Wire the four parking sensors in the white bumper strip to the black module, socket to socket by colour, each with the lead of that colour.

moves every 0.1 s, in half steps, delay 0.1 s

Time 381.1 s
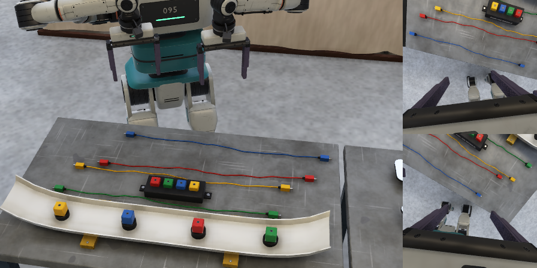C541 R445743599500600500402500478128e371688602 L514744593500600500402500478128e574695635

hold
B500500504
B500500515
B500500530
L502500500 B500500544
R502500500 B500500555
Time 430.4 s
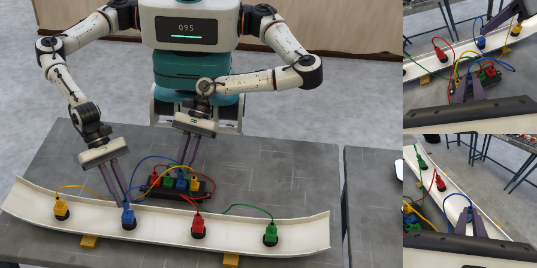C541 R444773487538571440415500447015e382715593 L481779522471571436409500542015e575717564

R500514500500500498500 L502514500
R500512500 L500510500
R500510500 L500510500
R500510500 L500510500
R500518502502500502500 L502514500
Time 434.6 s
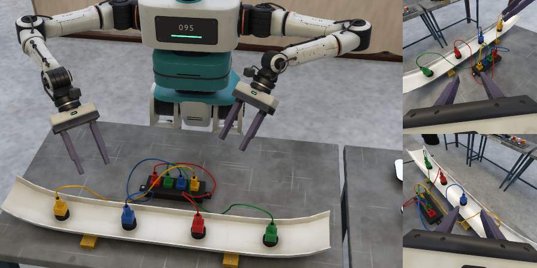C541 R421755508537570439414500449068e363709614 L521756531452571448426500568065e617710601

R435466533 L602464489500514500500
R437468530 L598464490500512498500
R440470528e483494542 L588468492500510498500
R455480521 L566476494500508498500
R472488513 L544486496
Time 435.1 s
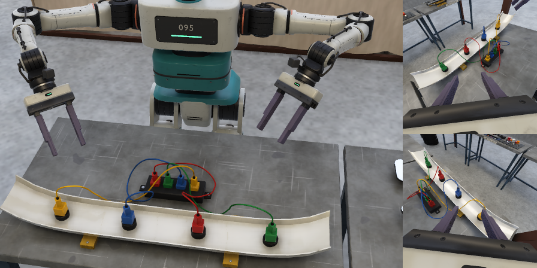C541 R404746516536570439414500449070e356708628 L547746528446570453434500575070e624714620

R487494507 L520494496502502500500
R496498503500502500500 L506498499
L500502500
hold
hold
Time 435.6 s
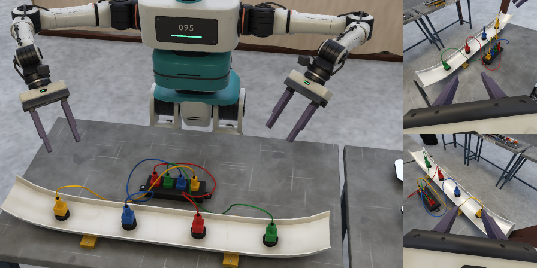C541 R401745518536570439414500450070e356708630 L551745527445571455436500577070e625714621

hold
hold
hold
hold
hold
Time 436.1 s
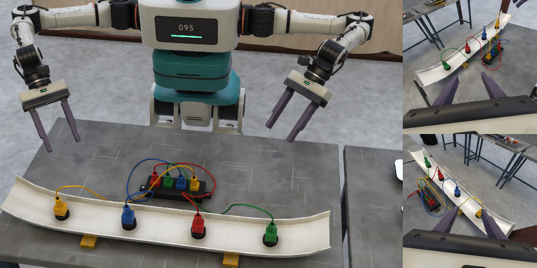C541 R401745518536570439414500450070e356708630 L551745527446571455436500577070e625714621

hold
hold
hold
hold
hold
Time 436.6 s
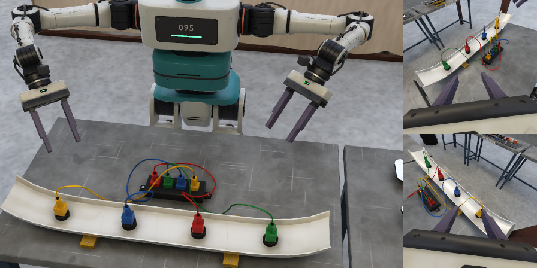C541 R401745518536570439414500450070e356708630 L551745527446571455436500577070e625714621

done
